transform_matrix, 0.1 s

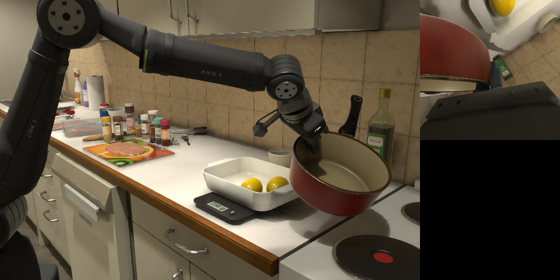R 684 229 189, 38 52 -77, -52 80 29, 6. Camera 521 -623 430, -9 96 -26, 100 9 -2
matrix: -0.769 -0.517 0.376 0.684 -0.287 0.804 0.521 0.229 -0.572 0.293 -0.767 0.189; gripper: 0.006

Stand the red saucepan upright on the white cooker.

matrix: -0.737 -0.501 0.454 0.712 -0.336 0.854 0.396 0.199 -0.587 0.139 -0.798 0.149; gripper: 0.000
